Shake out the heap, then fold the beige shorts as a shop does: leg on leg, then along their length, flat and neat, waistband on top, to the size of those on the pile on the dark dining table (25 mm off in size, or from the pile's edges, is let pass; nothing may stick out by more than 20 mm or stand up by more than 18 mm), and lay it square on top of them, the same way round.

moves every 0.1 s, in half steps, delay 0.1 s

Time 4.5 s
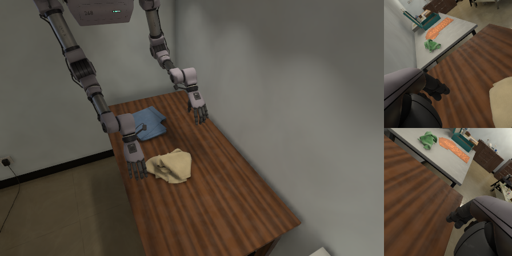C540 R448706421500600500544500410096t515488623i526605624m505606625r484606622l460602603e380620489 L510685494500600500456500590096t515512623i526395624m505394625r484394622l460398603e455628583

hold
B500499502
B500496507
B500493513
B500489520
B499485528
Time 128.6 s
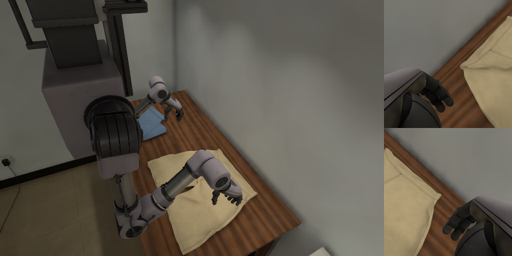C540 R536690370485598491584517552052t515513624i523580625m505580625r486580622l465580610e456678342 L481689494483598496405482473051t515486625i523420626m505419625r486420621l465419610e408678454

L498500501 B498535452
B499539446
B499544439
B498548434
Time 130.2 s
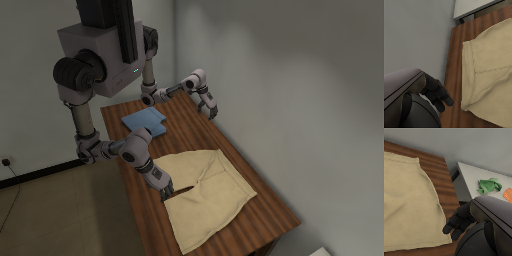C540 R471690383484599506594517470052t515513624i523580625m505580625r486580622l465580610e397678427 L529690504486598510418482555051t515486625i523420626m505419625r486420621l465419610e454678535

B498545438
B498541443
B499536451
B499530458
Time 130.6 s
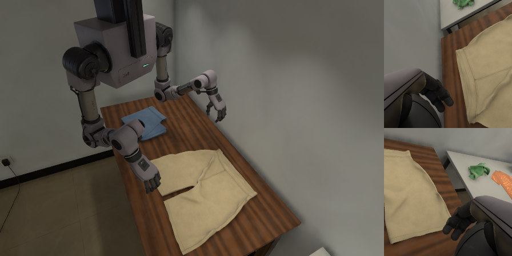C540 R460690392485599508587517453052t515513624i523580625m505580625r486580622l465580610e396678448 L540689501488598513430482569051t515486625i523420626m505419625r486420621l465419610e470678545

B499524466
B498518474
B499512483
B499506492
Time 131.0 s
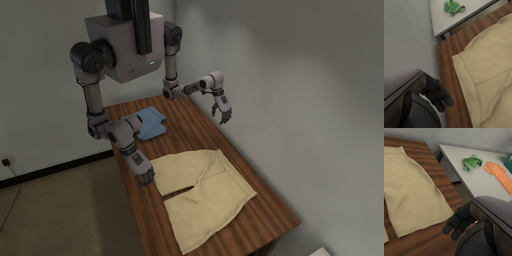C540 R456690397486599510582517446052t515513624i523580625m505580625r486580622l465580610e397678458 L545689499489598514436482575051t515486625i523420626m505419625r486420621l465419610e478678548

hold
B500501499
B500502497
B500503495
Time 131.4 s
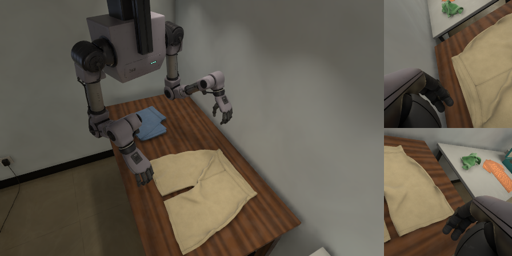C540 R455690398486599510582517445052t515513624i523580625m505580625r486580622l465580610e397678459 L545690498489598514437482576051t515486625i523420626m505419625r486420621l465419610e479678549

B499504494
B499505494
B500506493
B500507491
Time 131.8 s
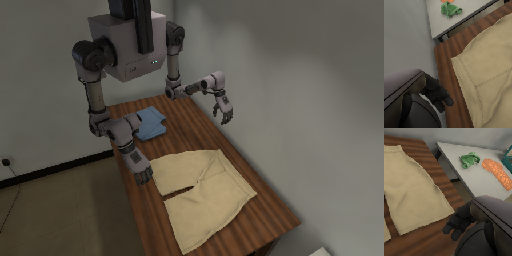C540 R454690399486599510581517443052t515513624i523580625m505580625r486580622l465580610e397678460 L546689498489598514438482577051t515486625i523420626m505419625r486420621l465419610e480678549

B499507490
B499508489
B499508488
B499509488
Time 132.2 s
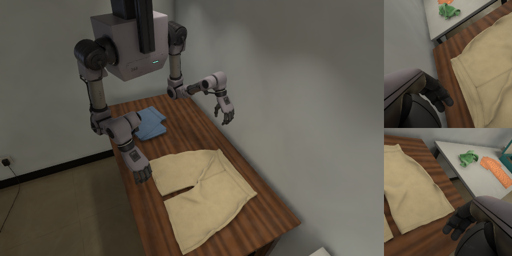C540 R453690401486599511579517441052t515513624i523580625m505580625r486580622l465580610e397678465 L548690497490598514441482579051t515486625i523420626m505419625r486420621l465419610e484678551

B499510487
B500510486
B500510485
B499510485
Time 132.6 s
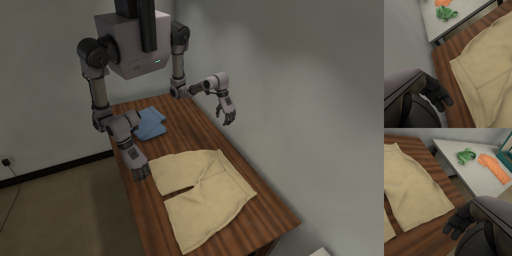C540 R451690403487599511577517438052t515513624i523580625m505580625r486580622l465580610e398678469 L550689496490598515443482581051t515486625i523420626m505419625r486420621l465419610e487678551

B499511485
B499511486
B499511485
B499511485
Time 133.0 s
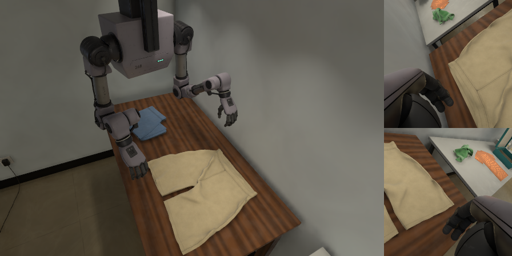C540 R449690406487599512574517435052t515513624i523580625m505580625r486580622l465580610e399678474 L552689494491598515447482583051t515486625i523420626m505419625r486420621l465419610e492678553

B499511485
B499510486
B499510486
B500510486
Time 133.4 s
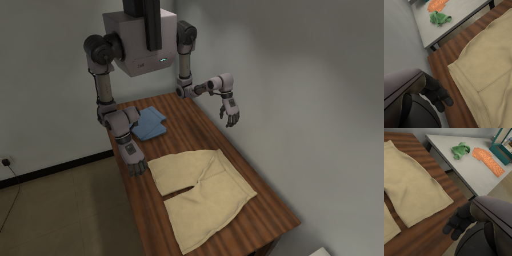C540 R448690409488599512571517432052t515513624i523580625m505580625r486580622l465580610e401678479 L554689493492598515451482585051t515486625i523420626m505419625r486420621l465419610e497678554

B500509487
B499509488
B499508489
B499507490
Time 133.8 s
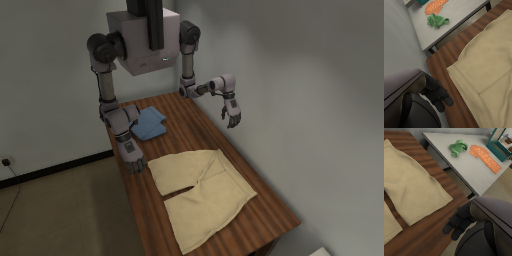C540 R446690412488599513568517429052t515513624i523580625m505580625r486580622l465580610e402678484 L556689491492598516455482587051t515486625i523420626m505419625r486420621l465419610e502678554

B500507491
B500506492
B499505493
B499504494
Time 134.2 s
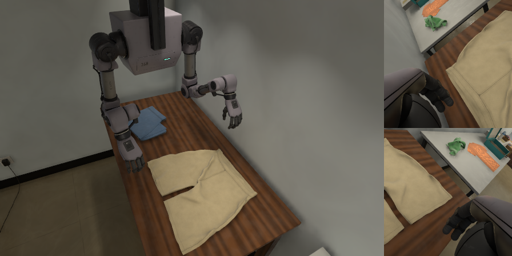C540 R446690414489599513566517427052t515513624i523580625m505580625r486580622l465580610e403678487 L557689490493598516457482588051t515486625i523420626m505419625r486420621l465419610e504678555

B500503495
B500502496
B500502498
hold
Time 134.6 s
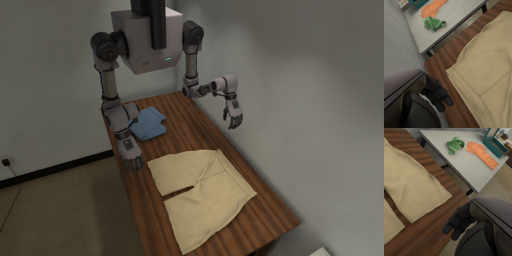C540 R445690415489599513565517426052t515513624i523580625m505580625r486580622l465580610e404678488 L558689489493598516458483589051t515486625i523420626m505419625r486420621l465419610e506678555

hold
hold
hold
hold
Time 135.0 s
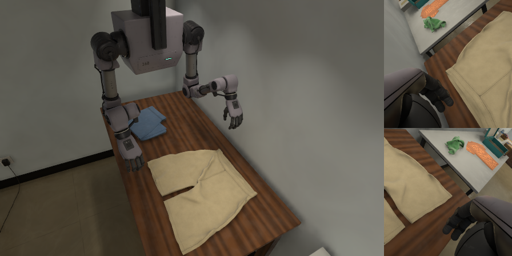C540 R445690415489599513565517426052t515513624i523580625m505580625r486580622l465580610e404678488 L558689489493598516458483589051t515486625i523420626m505419625r486420621l465419610e506678555

hold
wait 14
R498508511500498500500 L497508502
R493518523499496498500 L490518504499500498500
R488530541498494497500 L484532508497502499500
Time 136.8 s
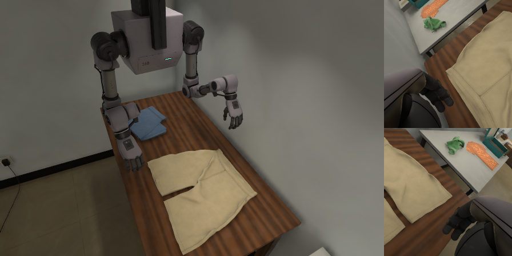C540 R445690416489599513565517426052t515513624i523580625m505580625r486580622l465580610e404678490 L558690489493598516458483589051t515486625i523420626m505419625r486420621l465419610e506678555

R483538551498492497500 L480542510497502499500
R483542558498492497500 L479546511496502498500
R483544558496492498500 L478546510496502498500
R483544558496492498500 L478546510494502499500
